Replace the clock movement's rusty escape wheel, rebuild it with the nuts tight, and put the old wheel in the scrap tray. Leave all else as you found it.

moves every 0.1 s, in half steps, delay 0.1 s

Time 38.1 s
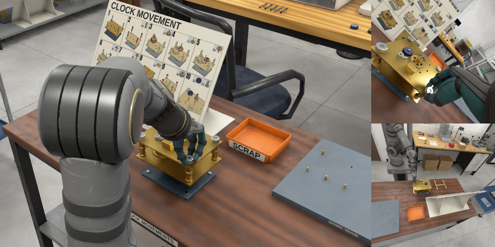C535 R504645430500600499554501584011t512528604i520552606m505551605e482559339

R503498501502402499500t501513496i499491496m500494497e590514467
R504496501502398499500
R503498501500386500500
R503502501499374503500
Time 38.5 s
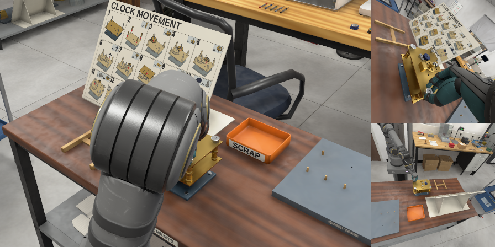C535 R504645430501600500505500600010t512527604i521550605m505551605e494561335

R503506501498368501500
R503506501500366500500i498494498m500495498
R502504499500364500500
R502504499500364500500
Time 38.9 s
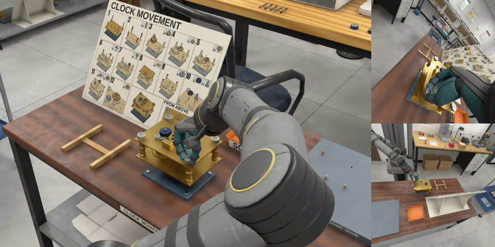C535 R504645430500600500435500576010t512527605i520549605m505550604e526581334

R503502501500366500500
R503502501500366500500
R503502501500366500500
R503502501499392498500e477522598
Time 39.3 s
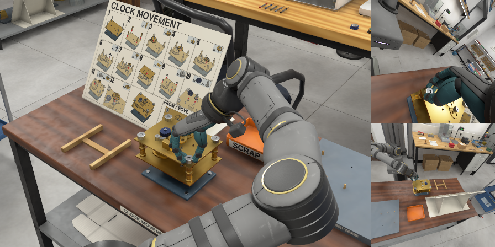C535 R504645430500600500400499507010t513527605i520549605m505550604e536598351

R502502499499436498500t500513496m500496499
R502500499499474498500t499506498i499497499m500498499e485488524
Rt499500500i500501500m500501500
R502500499499526498500t500499500m500502500
